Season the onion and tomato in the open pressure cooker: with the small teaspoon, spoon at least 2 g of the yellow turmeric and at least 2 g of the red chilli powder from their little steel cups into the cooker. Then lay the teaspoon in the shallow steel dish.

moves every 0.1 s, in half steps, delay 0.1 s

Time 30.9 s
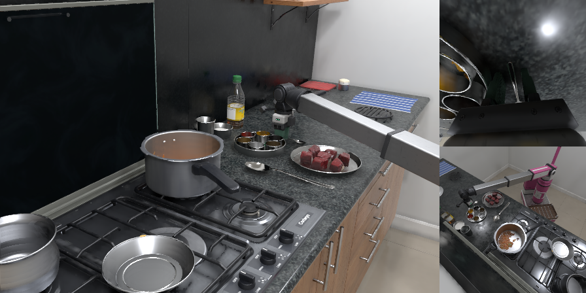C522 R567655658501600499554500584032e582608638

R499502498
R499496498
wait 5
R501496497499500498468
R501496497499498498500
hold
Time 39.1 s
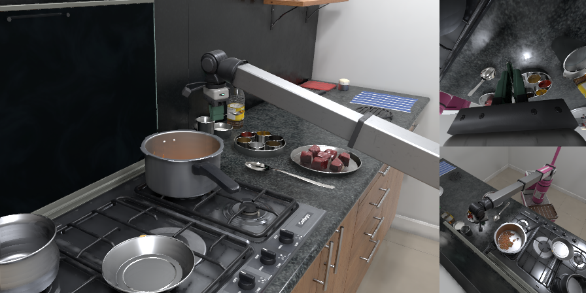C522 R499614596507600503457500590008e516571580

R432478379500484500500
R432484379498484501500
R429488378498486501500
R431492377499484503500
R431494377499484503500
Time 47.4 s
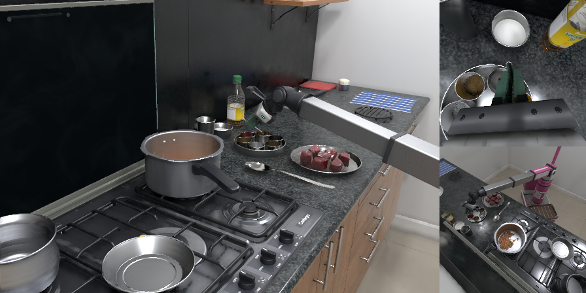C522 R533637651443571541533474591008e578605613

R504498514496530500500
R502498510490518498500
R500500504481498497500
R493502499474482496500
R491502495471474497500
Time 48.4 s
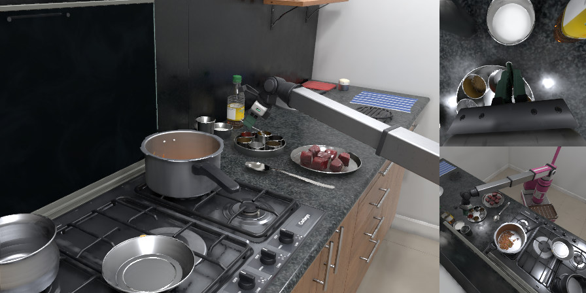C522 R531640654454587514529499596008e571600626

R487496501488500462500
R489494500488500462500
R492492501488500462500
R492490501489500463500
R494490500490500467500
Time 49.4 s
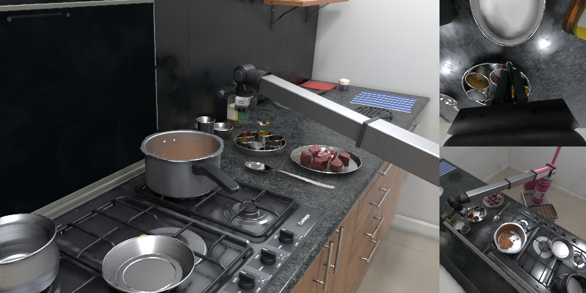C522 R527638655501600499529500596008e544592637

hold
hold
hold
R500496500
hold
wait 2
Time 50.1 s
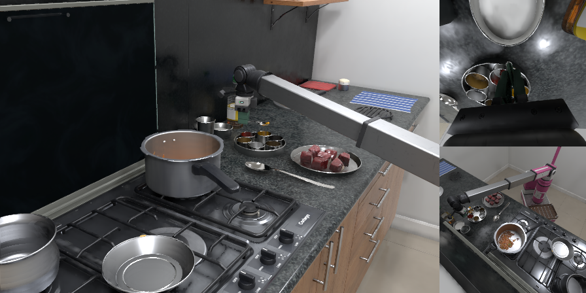C522 R527638655501600499529500596008e544592637

R492490486501498497500
R483482470501494497500
R467472447499488498500
R457462429499484498500
R443450407498478496500
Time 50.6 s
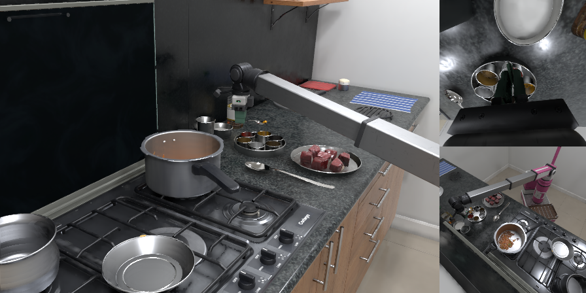C522 R522634648502600499523500597008e540589632

R436444388500474496500
R431440382500472496500
R429440378500472496500
R430440375498472496500
R429448374499472498500
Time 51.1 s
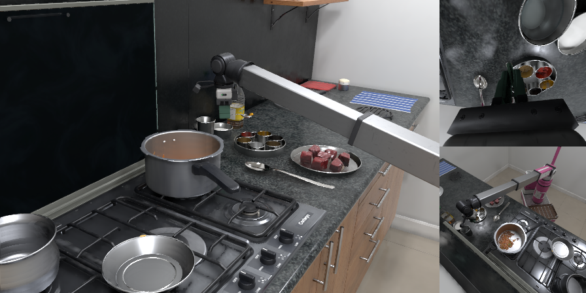C522 R506620620506600500500500600008e524577607

R428454370499470498500
R429460367499470498500
R431468366500470500500
R431476366500470500500
R430484365500468500500
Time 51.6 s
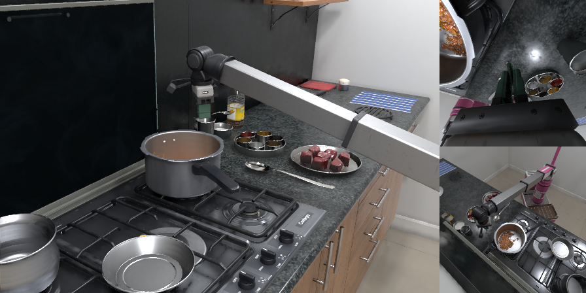C522 R488611586507600502474500597008e507568575

R431490362498468501500
R434494363499468503500
R434496365500468504500
R437494370497470508500
R441492375489472515500
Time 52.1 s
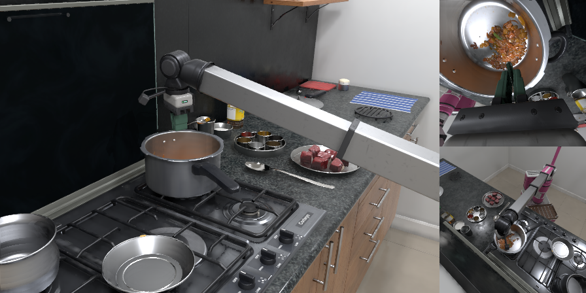C522 R471610552505600503448500585008e492566543

R450486393476474532500
R463482412462478549500
R475480437451484558500
R488480457447488559500
R503482486447494559500
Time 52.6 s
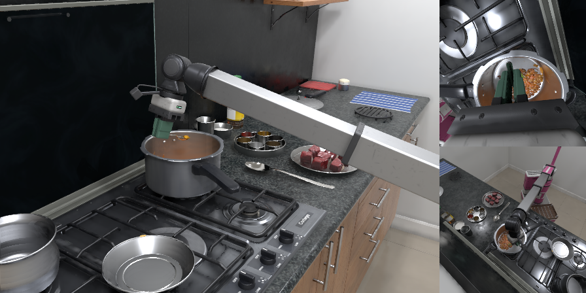C522 R460607529472593474432500574008e495566530

R516486506444498558500
R525492522444500558500
R532496530446500557500
R536488535447500555500
R539478536448500552500
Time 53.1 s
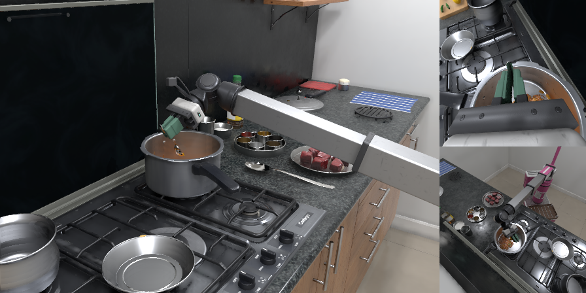C522 R465605532437547439431500572008e516583548

R542460539452500551500
R542450537455500547500
R536454533462500540500
R526466521473500529500
R514482512485500515500
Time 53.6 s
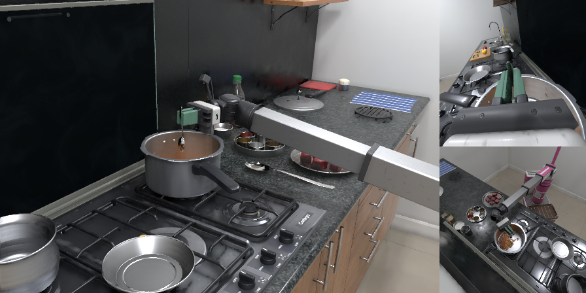C522 R475596541428494431431500572008e530601561

hold
hold
R500496496
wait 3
R500496494
hold
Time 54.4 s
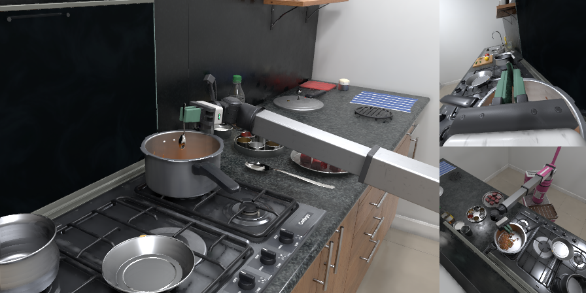C522 R476595543428488431431501572008e532603562

hold
hold
R501486502507500495500
R500472506514500487500
R500458511521500478500
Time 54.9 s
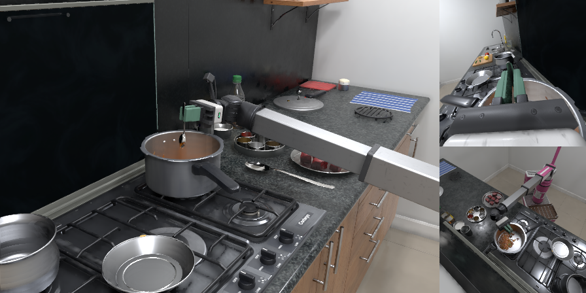C522 R476593543428491431431500572008e532602562

R502454514526500474500
R503452518527500471500
R504460524527502471500
R511474541525508472500
R521490561525512472500
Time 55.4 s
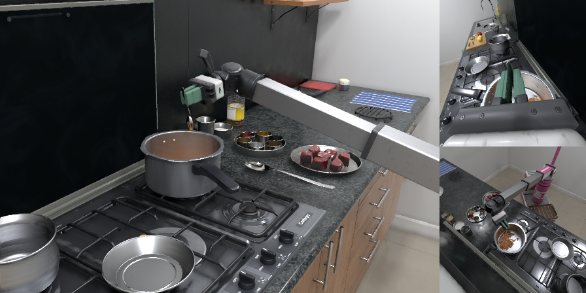C522 R476583548429524433431500573008e531579566

R527504580523516473500
R528514588520518476500
R533520593517518478500
R535526594514518481500
R539530598511516485500
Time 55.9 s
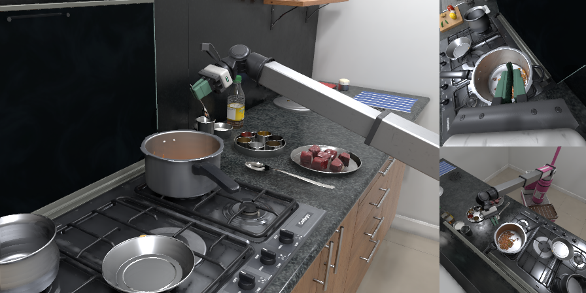C522 R484587570429550450443500582008e537568578

R541536598507516491500
R544538599504514494500
R545542596502514499500
R547544595501514502500
R548548593499514503500
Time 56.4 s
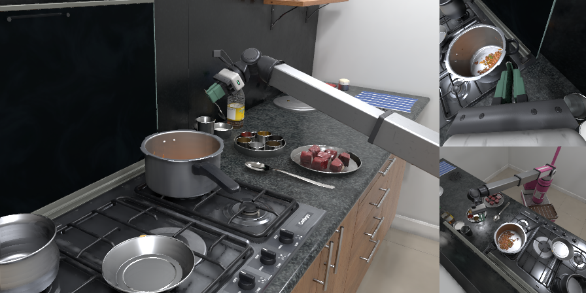C522 R494597596426556462454500589008e548573596

R548546593498512505500
R546546593498512505500
R549546595498512505500
R548546593498512505500
R549544595500512504500
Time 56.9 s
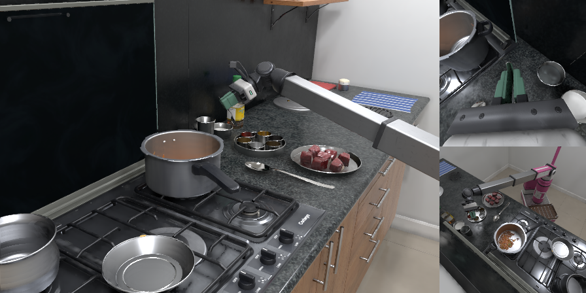C522 R507610620420552469464500593008e561587615

R547546591500512504500
R542548578498510505500
R533550558497508508500
R522550532498506510500
R513546510498502510500
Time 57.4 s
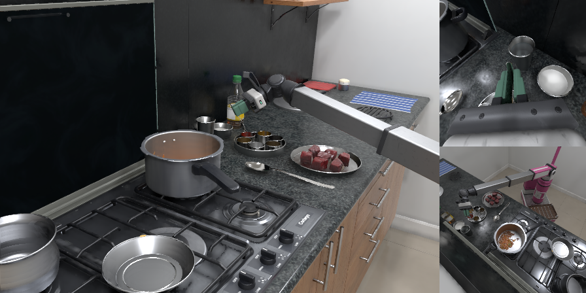C522 R517623640415546475472500596008e574601632

R504534498500500504500
R499528498502500495500
R497520497505500485500
R494514496506500478500
R494512496508500473500
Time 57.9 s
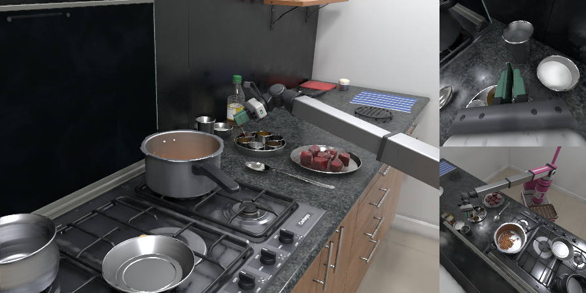C522 R518632641416549476472500596008e575609633

R494512496508500473500
R495512498507500475500
R497512497506500478500
R499510498507500480500
R501506497506500482500
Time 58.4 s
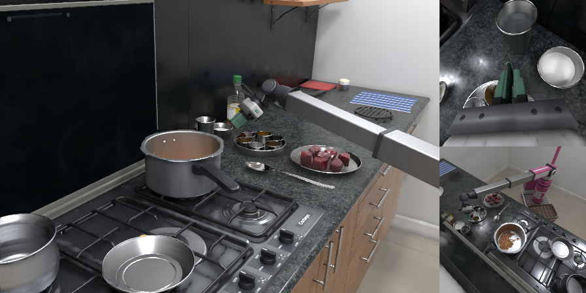C522 R517636640429567479472500596008e568605631

R501504497505500485500
R499506498503500486500
R497506497504500483500
R494506496507500480500
R490506496509500475500
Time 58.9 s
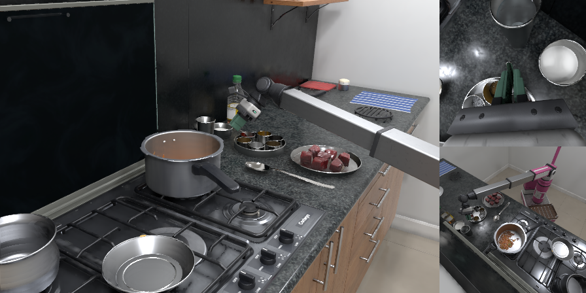C522 R516638640440578482472500596008e564603630

R487508495510500467500
R487504495510500463500
R487498495510500461500
R489494494510500461500
R489494494512500462500
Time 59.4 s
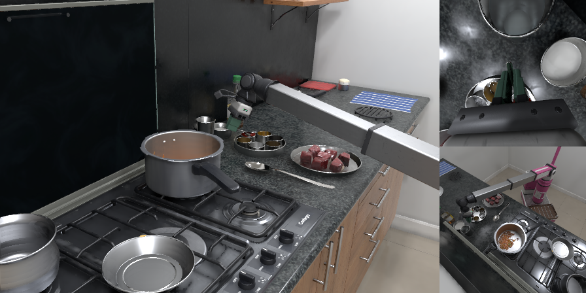C522 R513639639465593490472500596008e550597627

R492494497512500462500
R491492495510500463500
R492490497509500466500
R494488496509500470500
R497490497505500481500
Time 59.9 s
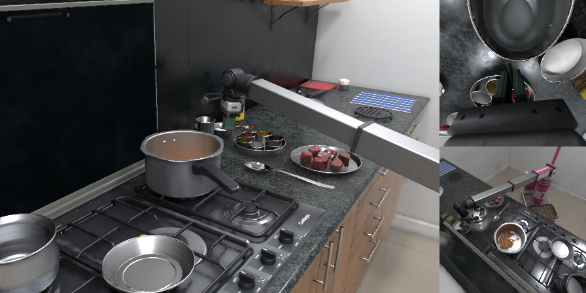C522 R511638639496600499472500596008e533592622

hold
hold
hold
hold
hold
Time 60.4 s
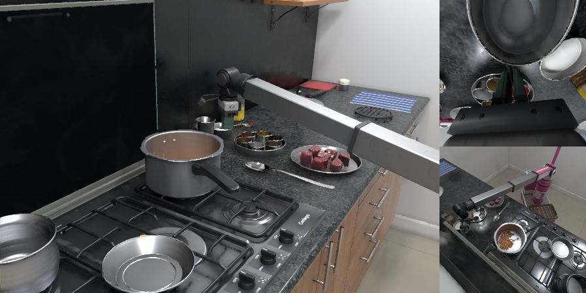C522 R511638639502600500472500596008e529592621

R500498500
hold
R500496500
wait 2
R494490485502498499500
R486480471502496499500
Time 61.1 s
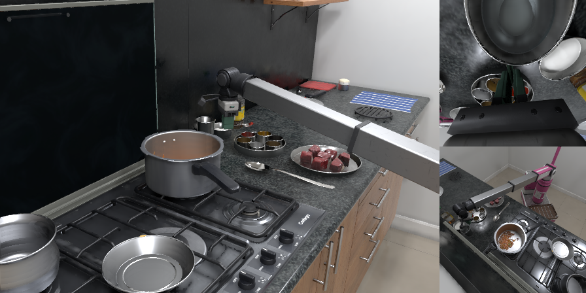C522 R511638639502600500472500596008e529592622

R475464445501494497500
R468450429501492497500
R456438406500488496500
R451432395502486495500
R448432387502486495500
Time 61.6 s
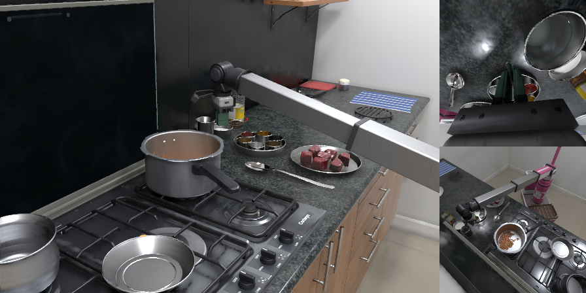C522 R504629625504600501467500594008e522583608

R447434384501486497500
R443444381501486497500
R442452379501486497500
R440460373499486498500
R441468371500484500500
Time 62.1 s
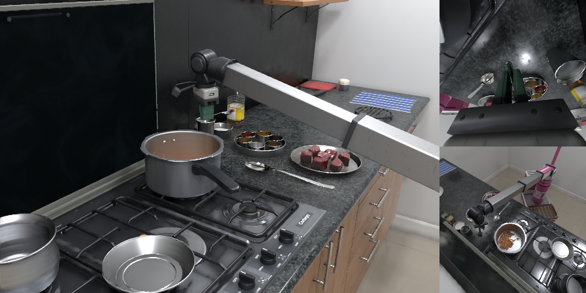C522 R490614596507600504455500589008e508570580

R441480371500484500500
R440488369499484503500
R439492370499484503500
R440494369497484503500
R442494373495484504500
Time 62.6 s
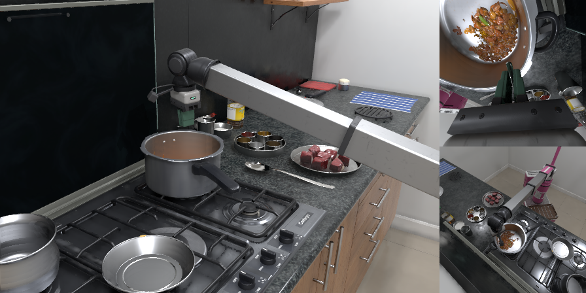C522 R475610563506600504443500582008e495566549

R443492376489486511500
R452486390477488527500
R462482410462488544500
R475480435452490555500
R486480452447494559500
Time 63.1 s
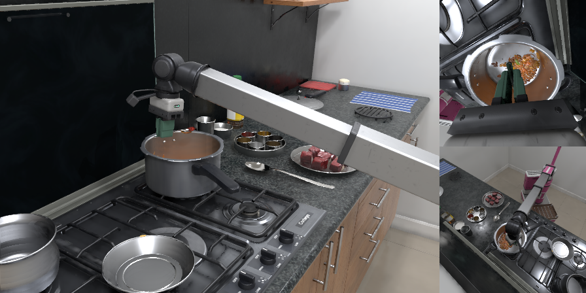C522 R462608534488599489433500574008e491565529

R502482480443498561500
R515486505443500561500
R525492522444500558500
R532496530446500557500
R536488535448500557500
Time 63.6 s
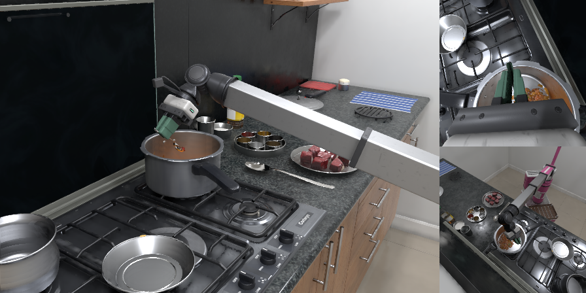C522 R462605529445565447431500572008e511578543

R539478536447500555500
R542460539450500551500
R542450539453500548500
R536452533462500540500
R526466521473500529500
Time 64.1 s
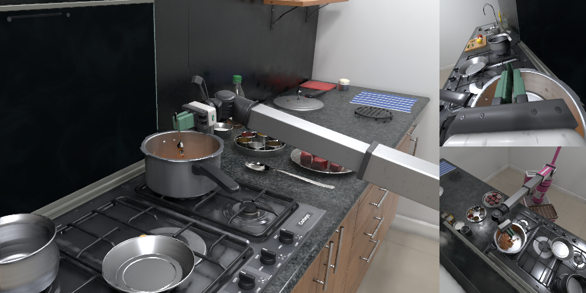C522 R472599539428507431431500572008e529598559

R514482512485500517500
R505492502
hold
R500496496
hold
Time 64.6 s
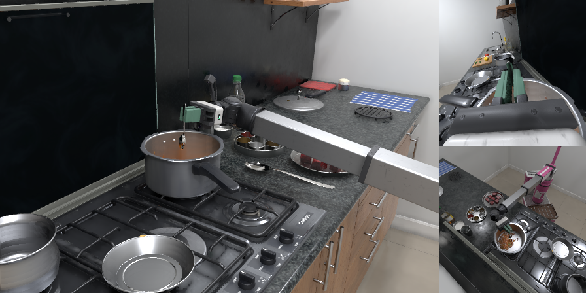C522 R476595542428488431431500572008e532603562

hold
hold
R498496494
hold
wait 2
R501486502506500493500
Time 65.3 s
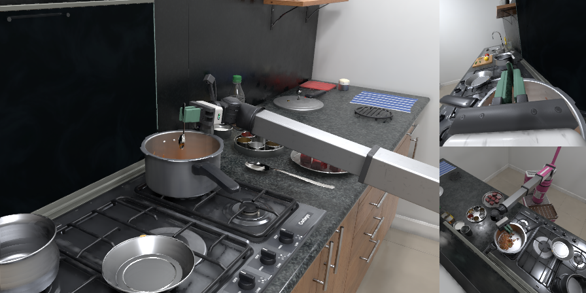C522 R476595542428488431431500572008e532603562

R500472506513500486500
R502458510521500478500
R501454513524500475500
R503452516527500471500
R506460524527500471500
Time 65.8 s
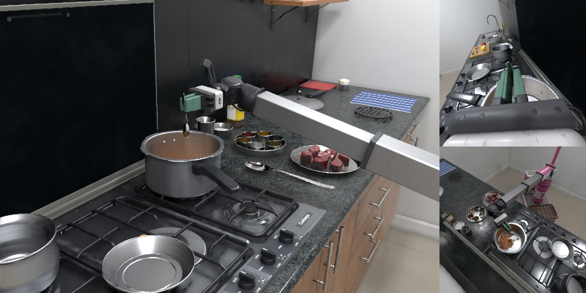C522 R476587545428509431431500572008e532589564

R517474541528500473500
R527490558527500476500
R535502572526500478500
R539512577525500481500
R542518580525500483500
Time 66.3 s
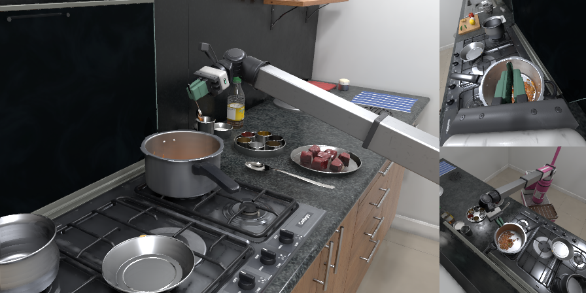C522 R482584559434540437431499572008e534570574

R544524579524500485500
R548530582521500489500
R548536582518500490500
R548540584515500494500
R548544582512500497500
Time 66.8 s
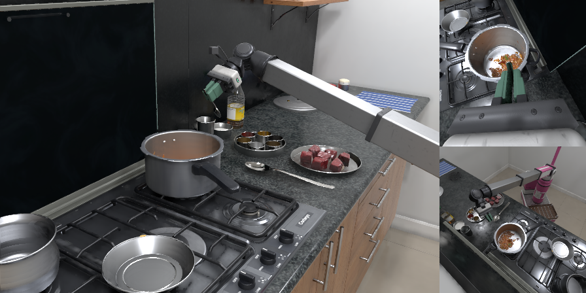C522 R493592581439558446430493571008e541568589

R548548582510500498500
R548552584508500499500
R548552582508498499500
R550552583508500499500
R549550581508500499500
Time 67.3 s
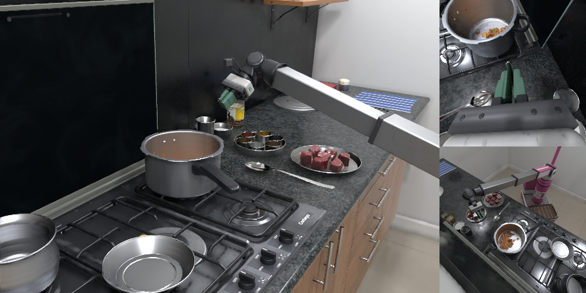C522 R506605602440563450429488570008e552578607

R550552583509500501500
R549552581509498501500
R549552581509500501500
R545552576506500500500
R541554567506500500500
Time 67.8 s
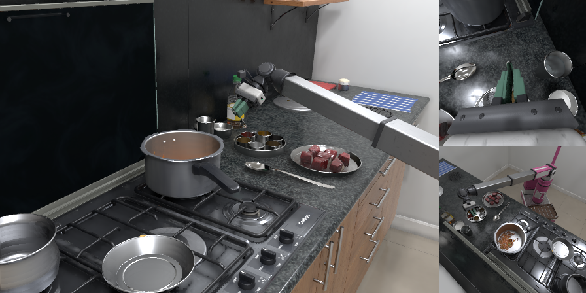C522 R518619624440566455429483569008e563589625

R527554543
R512552519504500500500
R500548504504502500500
R496542502507506501500
R493528503512516502500
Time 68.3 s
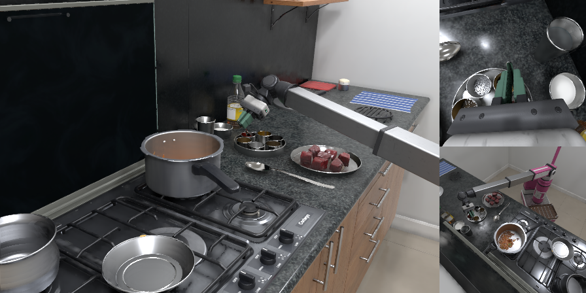C522 R523633632439567457430480568008e569602634

R490516507513528499500
R488506507510536498500
R489502511507538497500
R488498514504538498500
R487498514502540499500
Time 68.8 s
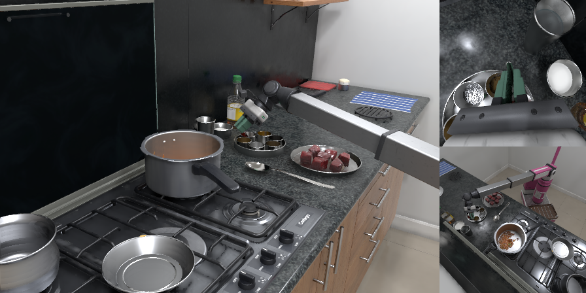C522 R520637635432571480450475583008e570605626

R487496514500540500500
R488496514500540500500
R491496515500538500500
R492496516500538500500
R494496518500540500500
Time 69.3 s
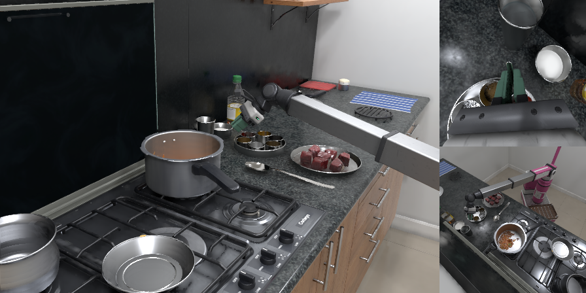C522 R517638639430571504481475595008e569605619

R495496519500540500500
R497496519500540500500
R497496519502538499500
R498498516502538499500
R499498518500540500500
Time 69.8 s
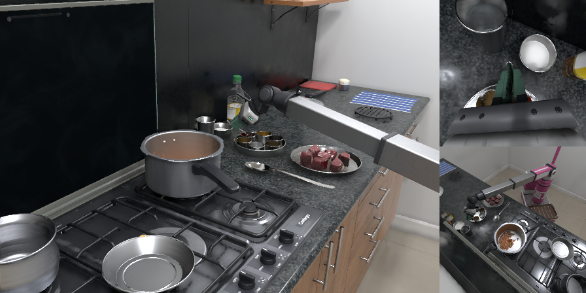C522 R516637644435571528514474596008e566605613

R501496519500540500500
R503496518500538500500
R504498516497532499500
R503500512490522498500
R498500505483502496500
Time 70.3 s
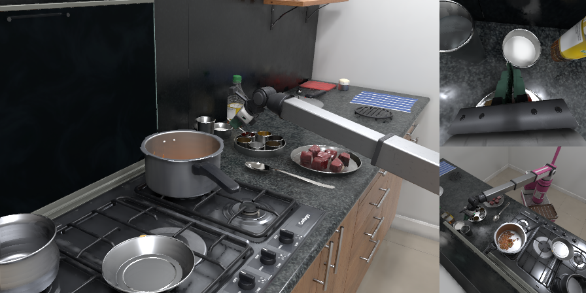C522 R517638649448572546543476587008e561605608

R495500498476484495500
R493502494472476495500
R493502494472474495500
R491502495474478489500
R490502496477484481500
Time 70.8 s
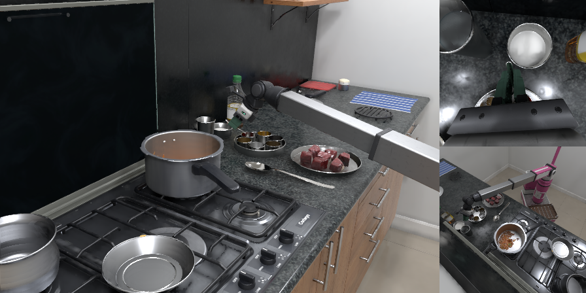C522 R516639649447582522529494595008e559602618

R486500497482492473500
R487498499488496466500
R488496497492494464500
R490496491492490466500
R490496482494480470500
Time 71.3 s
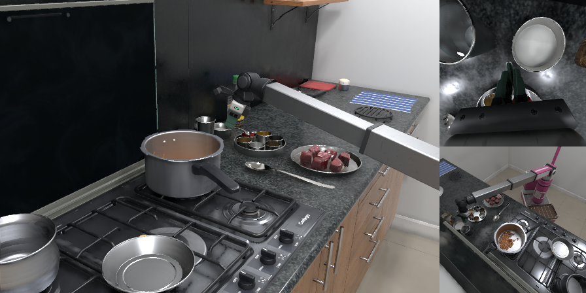C522 R513640649469595507522500598008e547596626

R492494475495472474500
R492494471499468477500
R493494468500468478500
R495492467500466480500
R498490470500468480500
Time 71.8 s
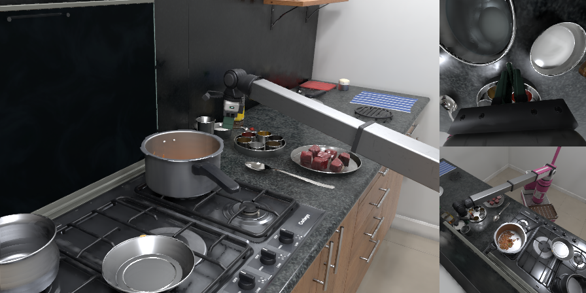C522 R511639642489599500497500600008e535593625

R501490471503470481500
R501492476503474486500
R502494484502484490500
hold
hold
